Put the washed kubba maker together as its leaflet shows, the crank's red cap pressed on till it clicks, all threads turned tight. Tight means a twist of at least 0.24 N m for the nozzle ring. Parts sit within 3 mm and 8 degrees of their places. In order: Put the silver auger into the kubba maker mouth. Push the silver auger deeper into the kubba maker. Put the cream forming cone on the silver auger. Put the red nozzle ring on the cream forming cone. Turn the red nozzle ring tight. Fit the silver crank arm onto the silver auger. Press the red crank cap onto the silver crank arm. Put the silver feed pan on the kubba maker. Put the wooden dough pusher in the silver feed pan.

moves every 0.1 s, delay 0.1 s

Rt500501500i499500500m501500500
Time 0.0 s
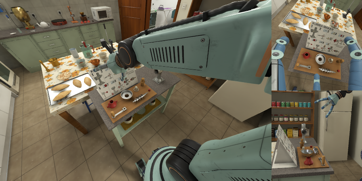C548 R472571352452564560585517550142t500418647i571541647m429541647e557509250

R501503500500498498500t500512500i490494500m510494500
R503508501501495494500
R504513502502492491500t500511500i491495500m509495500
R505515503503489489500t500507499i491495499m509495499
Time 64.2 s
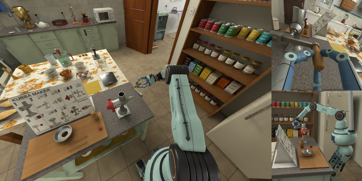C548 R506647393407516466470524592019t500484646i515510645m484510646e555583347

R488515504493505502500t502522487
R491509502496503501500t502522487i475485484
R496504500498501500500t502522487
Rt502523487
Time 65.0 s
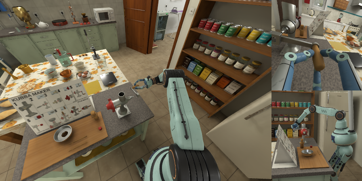C548 R502651394406513470474530592019t500484645i515510646m485511646e554586348

R485496493t502522487
R484497492502500499500t502522487i475485483
R484498492t502522487
R485500492t502522487
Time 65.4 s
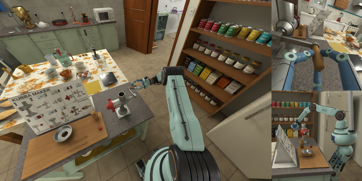C548 R495650391406515471475527593019t500484645i515510646m485511646e550581347

R486500492t502522487
R486500492t502522487
R490499494t502522487i476485484m524484484
Rt502520488i476485485
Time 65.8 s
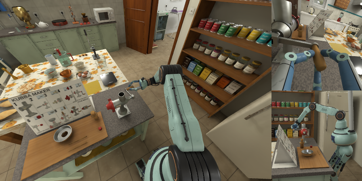C549 R490650388406515471475527593019t500486644i515511646m484512647e546578346

Rt502519489i475484484m525482483
Rt502519489i474483482
Rt502518490i473482481
R506500502t502518489
R516500507t502518489i473483481
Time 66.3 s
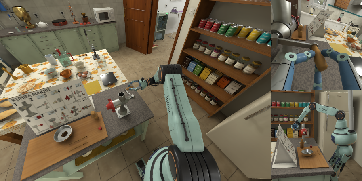C548 R490650388406515470475527593019t500487644i515511646m485513647e547579346

R521499510t502519489
R520500510500501500500t502520489
R513500507t502520489
Rt502520489
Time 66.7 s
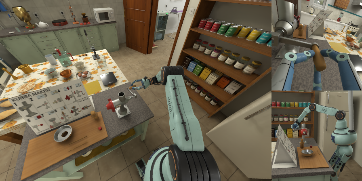C548 R498650392405515471476527593019t500485645i515511646m484511646e551582347

Rt502520489m525484483
Rt502520489
R500500500t502520489
R499500499501502500500t502520489
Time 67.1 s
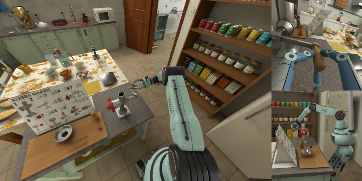C548 R498650393405515471476527593019t500485645i515510646m484511646e551582347

R497501497501504501500t502520489
R494500495501504502500t502520489
R490500494t502520489
R490500494t502520489
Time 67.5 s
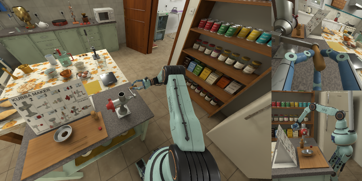C548 R496650392404514476480525595019t500485645i515510646m484511646e550579346

R492499495t502520489
R495498497502500501500t502520489
R497496498504500502500t502520489
R498498499502500501500t502520489
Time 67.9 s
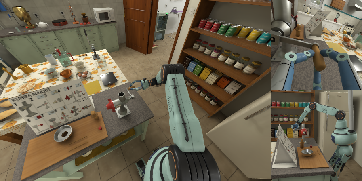C548 R493650390404513476480522595019t500485645i515510646m484511646e549577346

R498502499498500499500t502520489
R498506499495500497500t502520489
R499506499494500497500t502520489
R499502499t502519489
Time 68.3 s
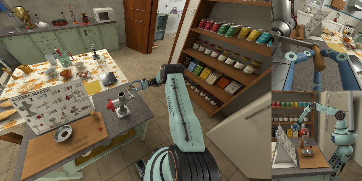C548 R492651389404514476480526594019t500485645i515511646m484511646e548578346

R499496499502500501500t502519489
R497495498t502519489i474484482
R495498497502500501500t502519489m526485482
R494500496t502519489i475485483
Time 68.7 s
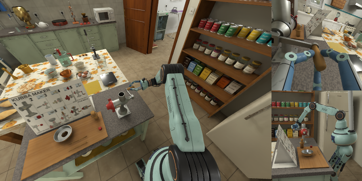C548 R492650389404514476480525595019t500486645i515511646m484512646e548577346

R494500495t502518490m526484482
R496499496t502518490i475484483
Rt502517491
Rt502516491i474483482
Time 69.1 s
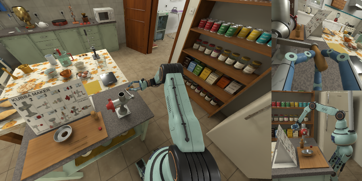C548 R490650388404514476479525595019t500487644i515512646m484513646e547576345

R500500498t502516492
Rt502516492
Rt502516492
Rt502516491
Rt502516491i473483481
Rt502516491m526482481
Rt502515492
Rt502515492
Rt502515492
Rt502515492
Rt502515492
Rt502515492
Rt502515492
Rt502515492
Rt502515493
Rt502514493
Rt502514493i473484481
Rt502514493
Rt502514493i472483480
Rt503514493
Rt503514493m527482481
Rt503514493i472484481
Rt503514493
Rt503514493
Rt503514493i472484480
Rt503514493m527482480
Rt502514493
R507499502500501500500t502514493
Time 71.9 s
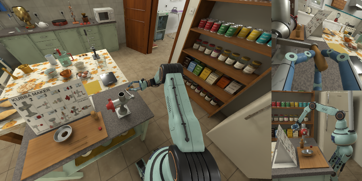C548 R490651388404514475479524595019t500487644i515512646m484513646e547577345

R516499507t502513493
R520499510t502514493i471483479m527483480
R519500510500501500500t502516492m527485482
R513499506t502517491
